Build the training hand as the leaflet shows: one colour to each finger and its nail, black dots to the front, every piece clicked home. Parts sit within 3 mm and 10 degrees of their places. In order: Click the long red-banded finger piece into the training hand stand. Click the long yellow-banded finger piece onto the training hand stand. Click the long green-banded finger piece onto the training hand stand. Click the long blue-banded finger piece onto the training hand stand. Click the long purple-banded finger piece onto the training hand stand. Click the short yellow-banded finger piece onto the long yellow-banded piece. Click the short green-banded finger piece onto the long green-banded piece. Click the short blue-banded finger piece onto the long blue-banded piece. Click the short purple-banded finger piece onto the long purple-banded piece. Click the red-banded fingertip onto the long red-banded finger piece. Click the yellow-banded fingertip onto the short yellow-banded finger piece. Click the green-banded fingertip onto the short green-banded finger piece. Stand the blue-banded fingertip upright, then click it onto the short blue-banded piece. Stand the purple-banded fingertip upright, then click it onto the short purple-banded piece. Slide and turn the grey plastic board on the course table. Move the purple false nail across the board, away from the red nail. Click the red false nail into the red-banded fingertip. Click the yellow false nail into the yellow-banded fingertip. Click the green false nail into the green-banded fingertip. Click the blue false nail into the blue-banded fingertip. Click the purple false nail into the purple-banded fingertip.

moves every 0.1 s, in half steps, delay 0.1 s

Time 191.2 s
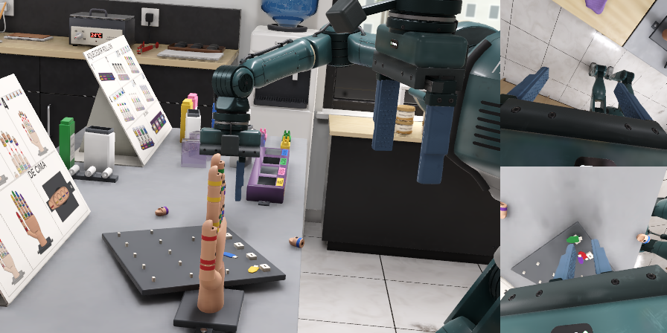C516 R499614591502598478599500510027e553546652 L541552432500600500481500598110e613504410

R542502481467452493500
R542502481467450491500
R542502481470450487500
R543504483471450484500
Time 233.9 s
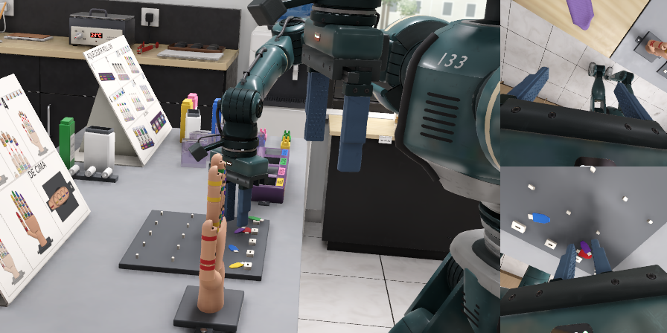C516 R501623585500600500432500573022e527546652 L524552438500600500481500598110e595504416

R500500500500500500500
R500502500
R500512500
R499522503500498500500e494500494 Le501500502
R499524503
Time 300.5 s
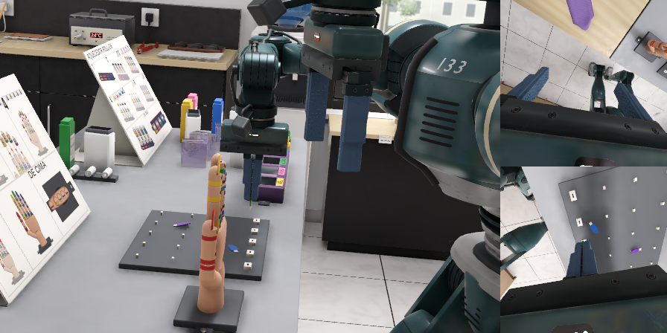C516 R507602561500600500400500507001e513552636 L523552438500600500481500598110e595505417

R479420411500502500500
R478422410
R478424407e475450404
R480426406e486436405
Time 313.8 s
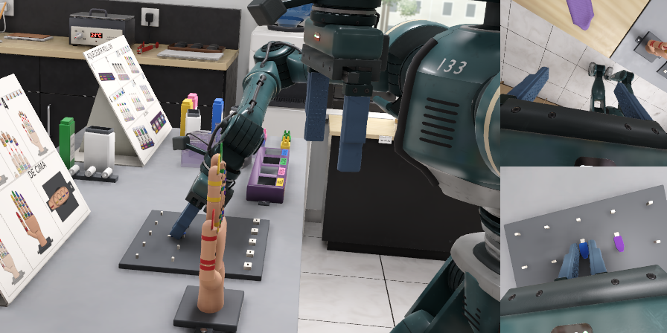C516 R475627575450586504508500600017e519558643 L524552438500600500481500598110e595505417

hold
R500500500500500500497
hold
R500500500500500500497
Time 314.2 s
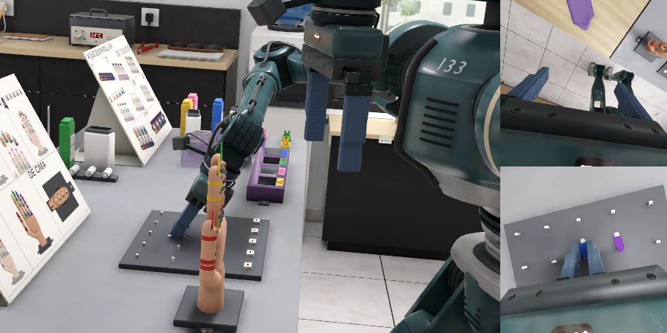C516 R475627575450586504508500600014e519558643 L524552438500600500481500598110e595505417

R500500500500500500497
R507492501498500492497
R522476499498500480497
R539470497497500461497
R557476496496500438500
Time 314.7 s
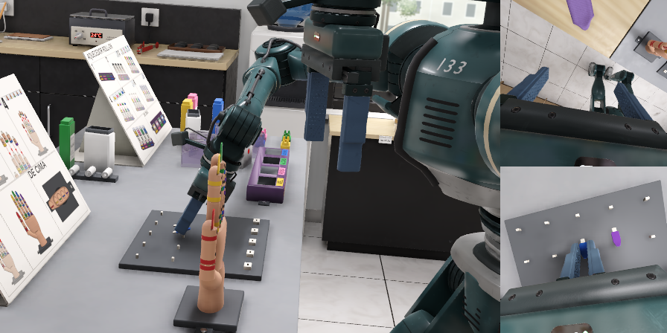C516 R478624575459591503508500600013e519557644 L524552438500600500481500598110e595505417

R565484494493500424497
R567488493491500418500
R567490493493500417500e479504475
R566490491493500417500e475510468
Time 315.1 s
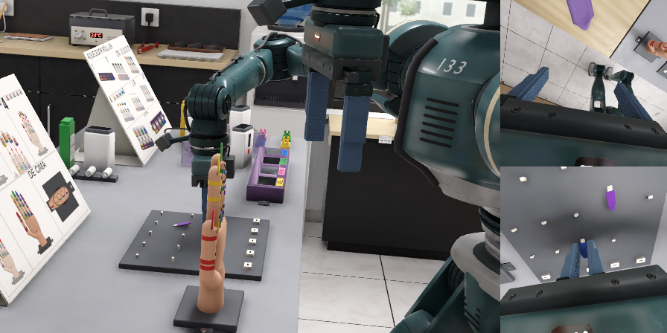C516 R492620574512599499508500600013e518554642 L524552438500600500481500598110e595505417

R569492492492502420500
R571496493492502420500
R559506495493500438500
R537520496497500465500
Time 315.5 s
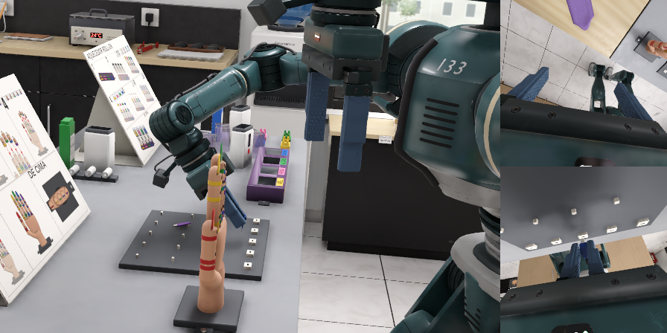C516 R506619573565576495508500600013e514559636 L524552438500600500481500598110e595505417

R517522498
hold
hold
hold
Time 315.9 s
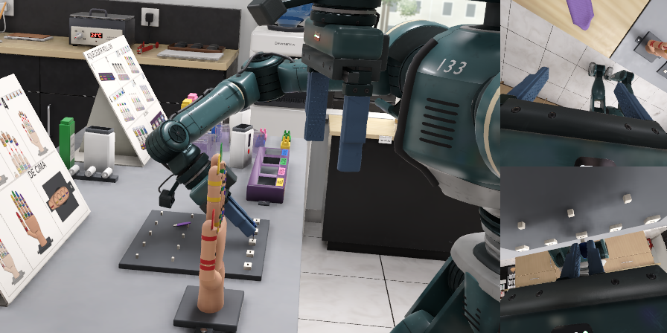C516 R509623572571570494508500600013e513563634 L524552438500600500481500598110e595505417

R498502501
R498504501
R500506500
R500506500
R500506500
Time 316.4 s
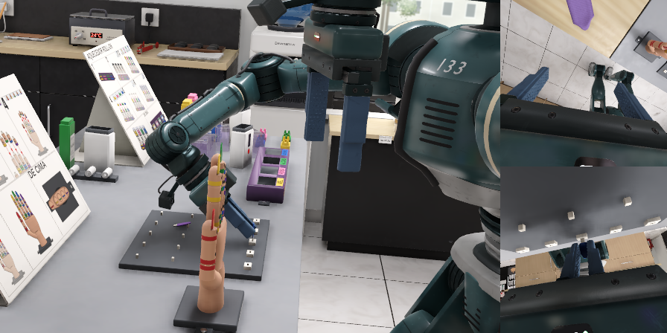C516 R509623572571570494508500600013e513563634 L524552438500600500481500598110e595505417

R500506500
hold
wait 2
R500502500
R500504500
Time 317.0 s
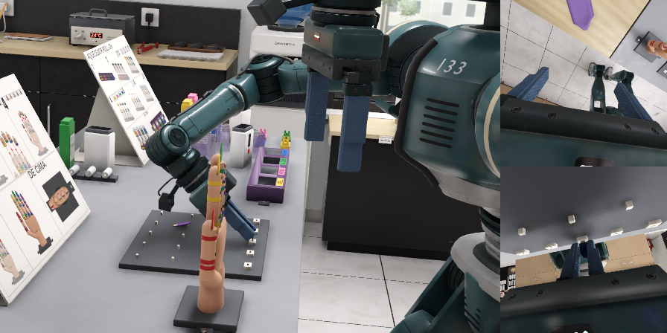C516 R509624572571570494508500600013e513564633 L524552438500600500481500598110e595505417

R500504500
hold
hold
R500500500500500500509
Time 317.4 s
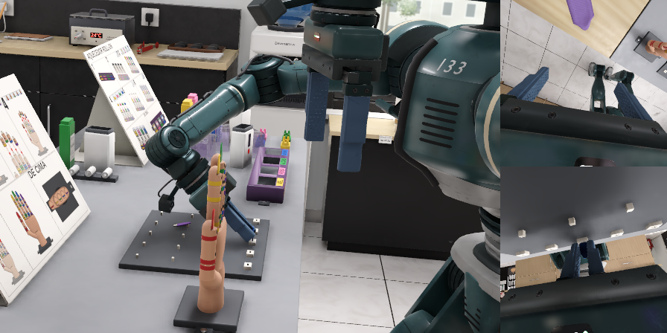C516 R509625572571570494508500600013e513564633 L524552438500600500481500598110e595505417

hold
hold
hold
R500496500
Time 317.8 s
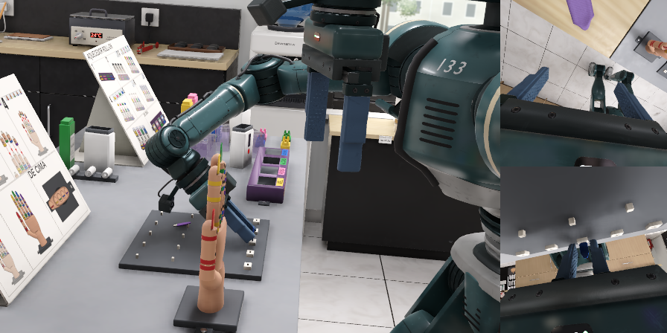C516 R509625572571570494508500600022e513564633 L524552438500600500481500598110e595505417

R501474502500496500500
R499454503500490504500
R498462505499472514500
R499482507497450524500e489474488
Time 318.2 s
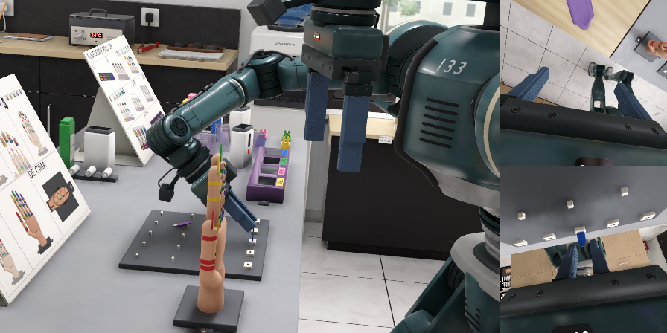C516 R509619573570572498502500600022e513562634 L524552438500600500481500598110e595505417

R499494507496440530500e487476484
R497496506492438532500
R496498505489438529500
R496498502485438527500
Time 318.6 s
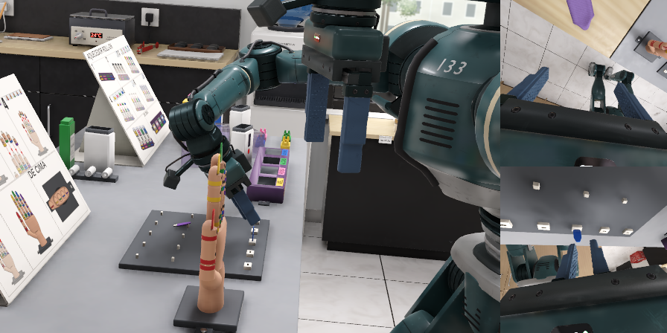C516 R509617574548585521460500592022e511557632 L524552438500600501481500598110e595506417

R498500501482438526500
R497500499479440523500e511486519
R498500496477440520500
R500500496474440519500
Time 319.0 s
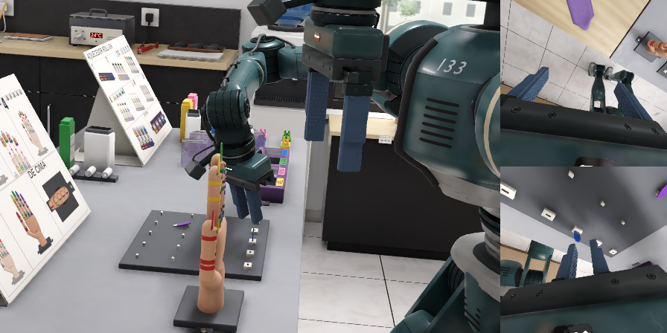C516 R508617574520595524423500564022e512555634 L524552438500600500481500598110e595505417

R503498494472440515500
R505500493472440511500
R507506492473444508500
R508510493477454504500
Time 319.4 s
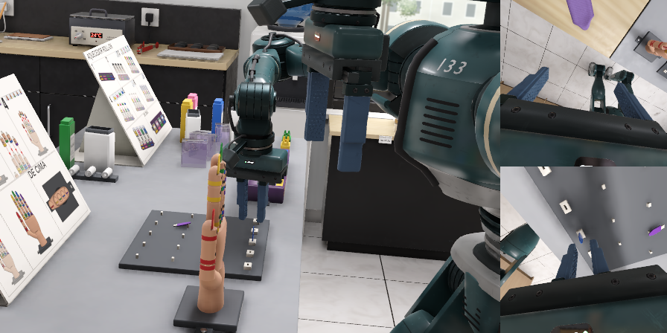C516 R509617573502600508403500524022e517554642 L524552438500600501481500598110e595505417

R507508496485474501500
hold
R500500500500500500500
hold
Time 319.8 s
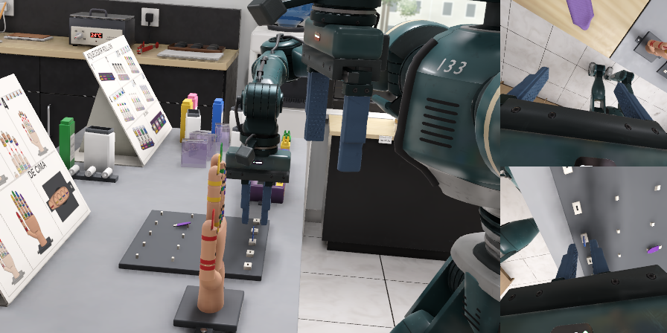C516 R510618572500600499400500508022e522555647 L524552438500600500481500598110e595505417

R500502500500500500497
R500512500500498500500
R498522501e496502493
R497526499500498500500
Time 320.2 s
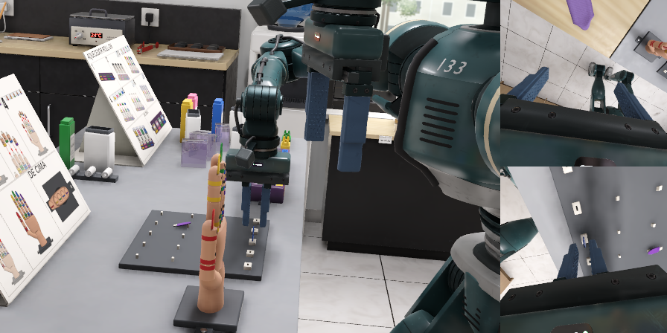C516 R510620572500600500400500507019e522556646 L524552438500600500481500598110e595505417

R497520499
R500512500
R500504500500500500497
hold
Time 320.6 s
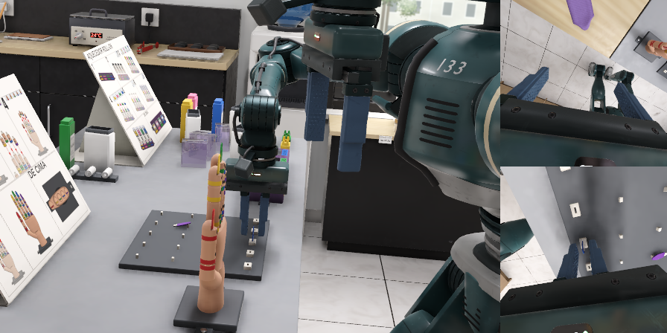C516 R509624572500600500400500506018e521556646 L524552438500600500481500598110e595505417

hold
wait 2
R500500500500500500484
hold
hold
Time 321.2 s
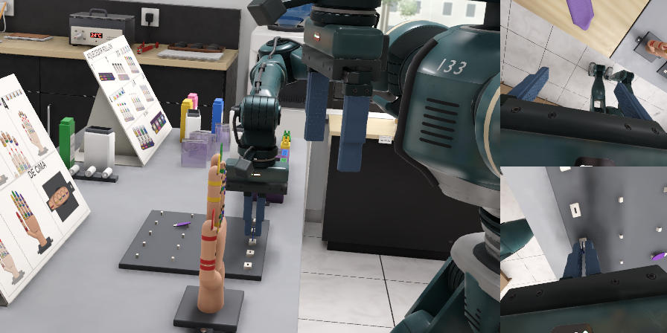C516 R509624572500600500400500506003e521557646 L524552438500600500481500598110e595505417

hold
R499486498
R498460492
R493434474
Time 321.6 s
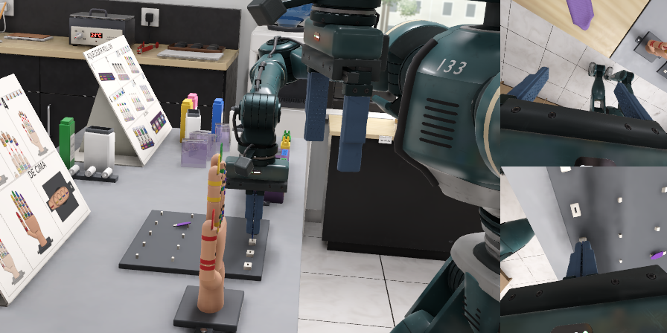C516 R509622572500600500400500506001e521556646 L523552438500600500481500598110e595505417

R488418449
R481408428
R480406418500502500500e447450420
R480408413e451450415
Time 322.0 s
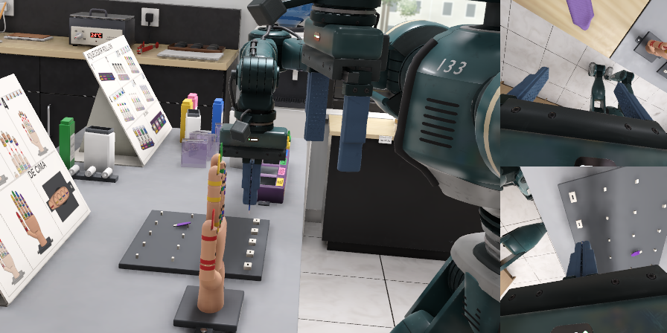C516 R507604560500600500400500506001e514550638 L523552438500600500481500598110e595505417

R479410411500502500500e458452411
R477410408
R478414405
R477416403500502500500
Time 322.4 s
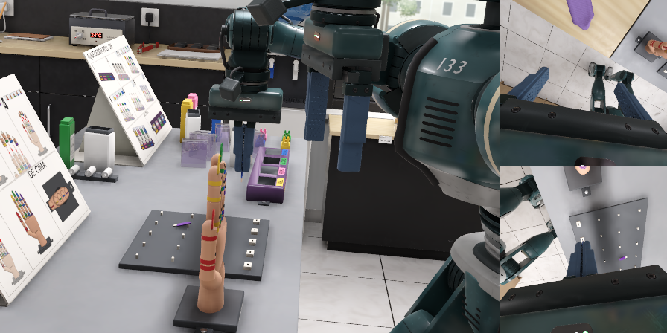C516 R502584541500600500400500508001e505539618 L524552438500600500481500598110e595505417

R477418403
R478424405
R479434411
R482456426
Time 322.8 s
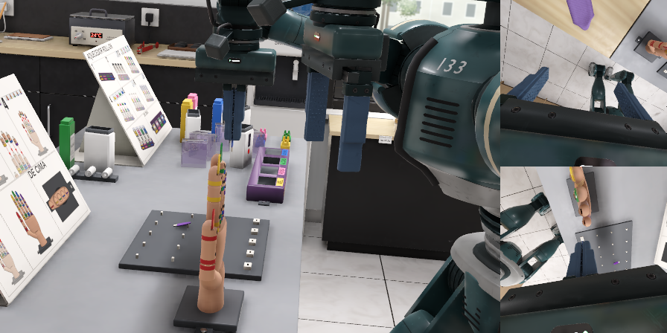C516 R498567520501600500400501508001e503530596 L524552438500600500481500598110e595505417

R485484444e509482442
R491500466
hold
hold
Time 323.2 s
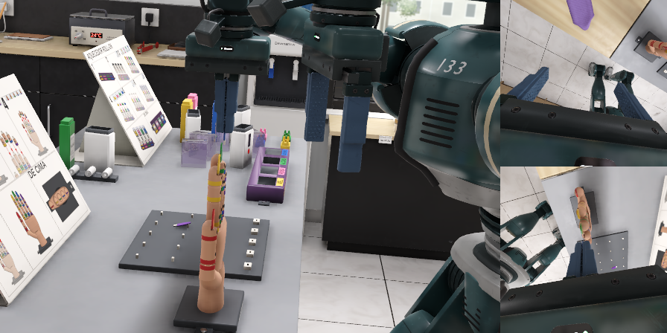C516 R496563510501600500400501508001e505526583 L524552438500600500481500598110e595505417

hold
hold
R500512500
R501522502
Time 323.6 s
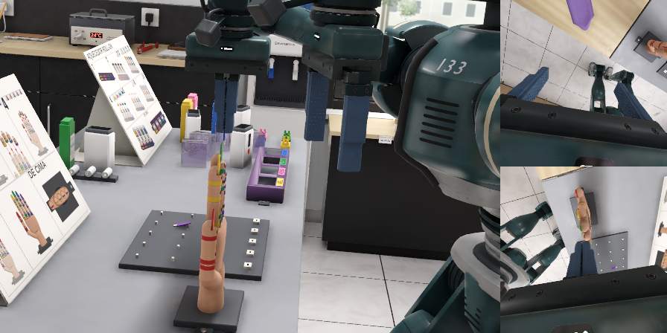C516 R496563510500600500400500508001e505526583 L524552438500600500481500598110e595505417

R499522503
R499518503
R498514501
R497514499
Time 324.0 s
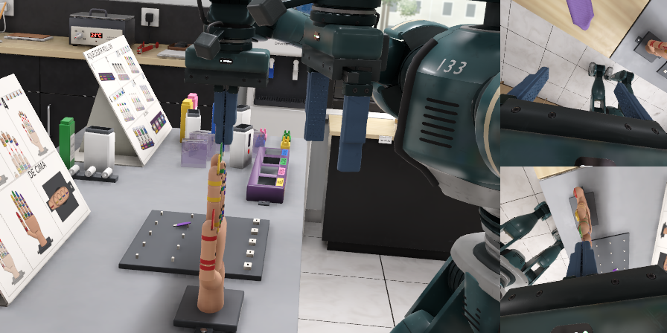C516 R496568510500600500400500509001e504528584 L524552438500600500481500598110e595505417

R497514499
R500514500
R500514500501502502500
R500514500
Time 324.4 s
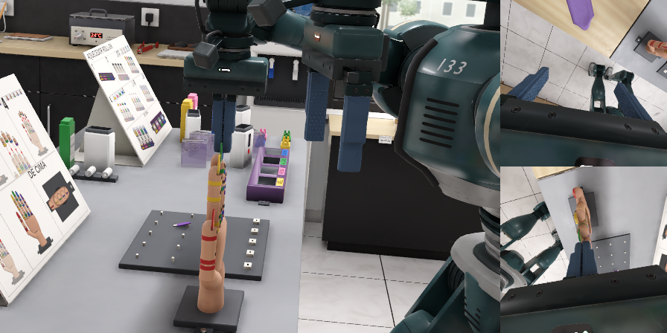C516 R496571510500600500400500509001e503530584 L524552438500600500481500598110e595505417

R500512500500500500500
R500516500
R500518500
hold
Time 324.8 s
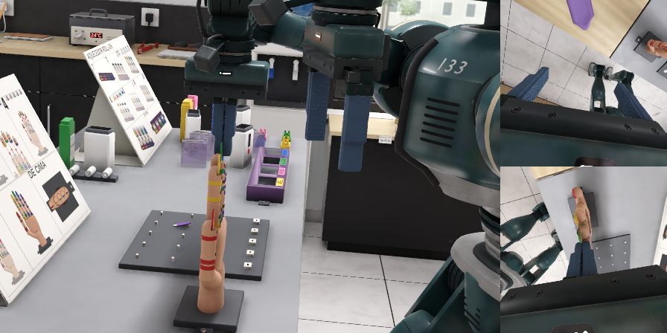C516 R496572510500600500400500509001e503530584 L524552438500600500481500598110e595505417

R498512501
R498506501
R498502501
R500496500
hold
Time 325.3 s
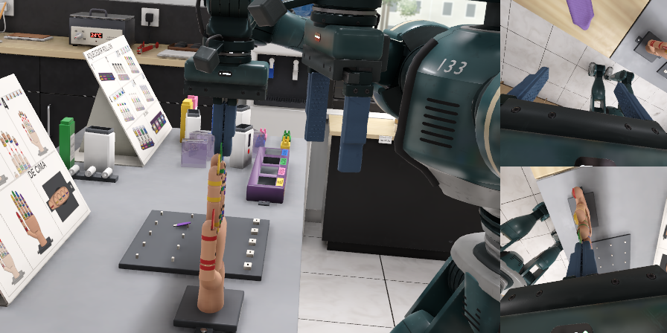C516 R496572510500600500400500509001e503531584 L524552438500600501481500598110e595506417

hold
hold
R500496500500500500520
hold
hold
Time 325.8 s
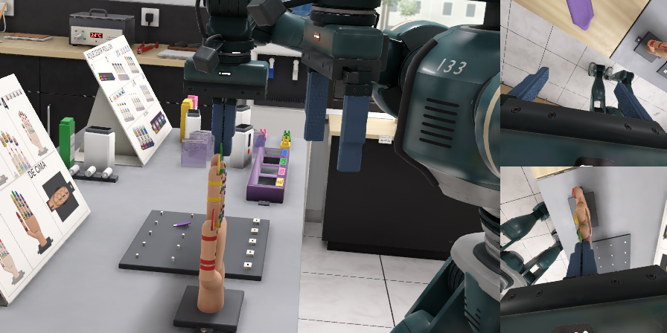C516 R496571510500600500400500509009e503530584 L523552438500600500481500598110e595505417

hold
hold
hold
R499488503
R499464510
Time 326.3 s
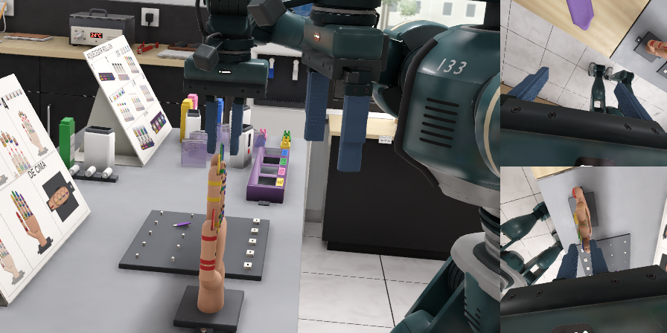C516 R496571510500600500400500509021e503530584 L524552438500600500481500598110e595505417

R494464535
R490494576e498498574
R485528606498502501500e496516605
R483548614497508499500e502532620
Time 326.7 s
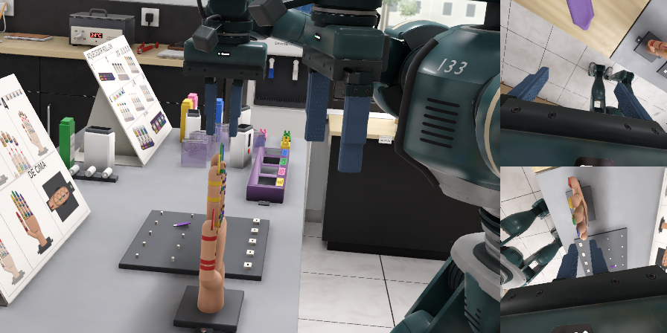C516 R494567521500600500400500509021e503530598 L524552438500600501481499598110e595506417

R485558611494522501500e512540621
R485562606488542502500e525542625
R485560597482558505500
R483558589480566509500
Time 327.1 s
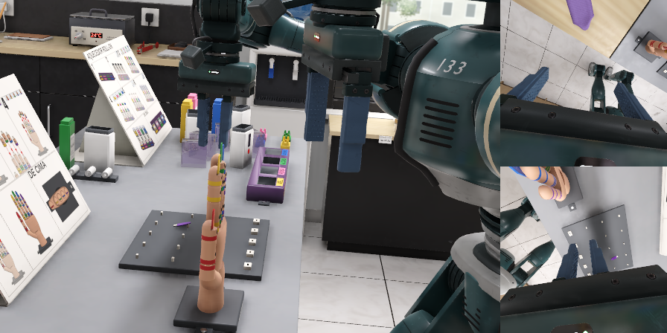C516 R491578542498600494403500526021e505536618 L523552438500600501481499598110e595505417

R483556582482570512500
R483556578483570514500
R484556575484568516500
R484556575487568518500
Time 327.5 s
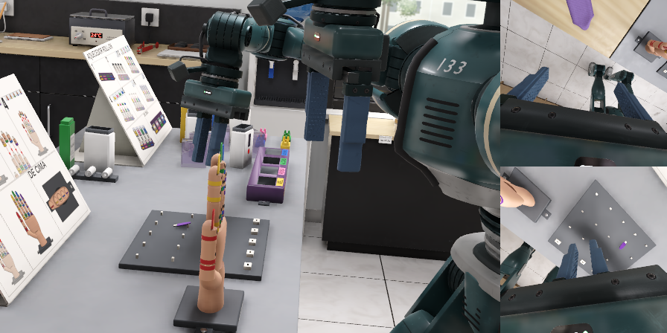C516 R486590560484597484428500569021e517545641 L524552438500600501481499598110e595505417

R482560576490568519500
R482564579492570523500
R483570578494566522500
R486576574497558520500e533522523
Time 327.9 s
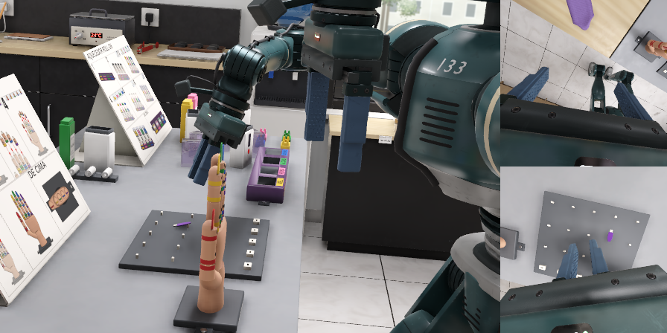C516 R482605578460591491477500597021e531553655 L524552438500600501481499598110e595505417

R488574557500546516500
R492562532501530511500
R496542514501516506500
R497518504
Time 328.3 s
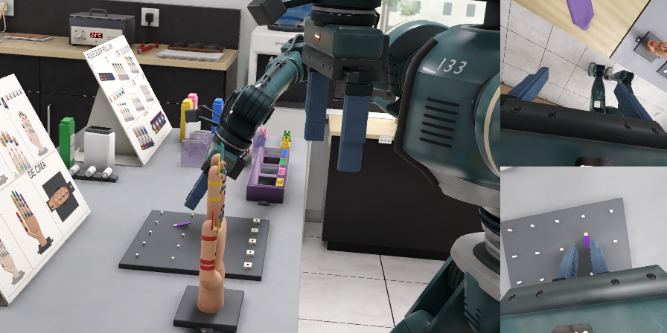C516 R480618588451587502505500600021e533556656 L524552438500600500481500598110e595505417

R498504501
hold
R500500500
R498504501
R492514502
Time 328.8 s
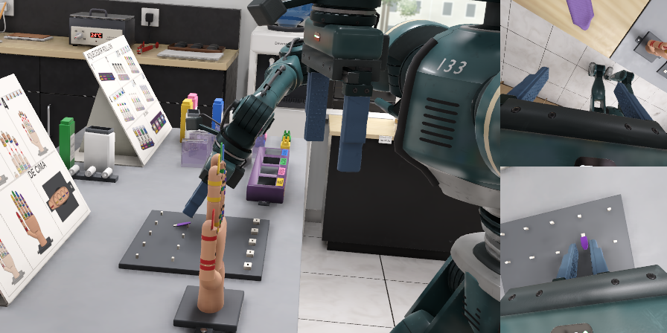C516 R479621589450586504507500600021e533557656 L524552438500600500481500598110e595505417

R488522502500498500500
R485524501
R488520502
R491516500
